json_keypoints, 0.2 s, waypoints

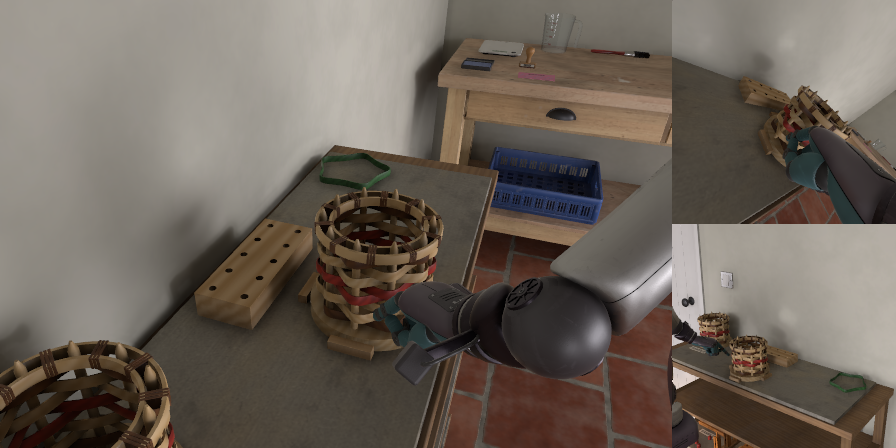R 472 184 75, 18 -17 -97, 70 -67 25, 0, tips 26 82 91, 21 112 122, 6 37 69, -9 33 66, -20 34 61. Base. Camera 390 637 525, 31 -80 -52, -93 -36 1
{"arm": {"points": [450.5, 205.4, 191.1, 464.6, 191.1, 72.4, 478.6, 177.7, 77.3], "thumb": [25.8, 81.7, 90.6], "index": [21.5, 112.0, 121.7], "middle": [5.8, 37.4, 68.9], "ring": [-9.0, 33.4, 65.8], "little": [-20.1, 33.8, 60.9]}, "base": [0.0, 0.0, 0.000]}

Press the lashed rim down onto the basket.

{"arm": {"points": [453.4, 196.2, 167.2, 467.5, 182.2, 48.5, 481.4, 168.8, 53.4], "thumb": [25.8, 82.2, 90.3], "index": [21.5, 111.2, 122.1], "middle": [5.9, 37.4, 68.9], "ring": [-9.1, 33.0, 66.2], "little": [-20.0, 33.8, 61.0]}}
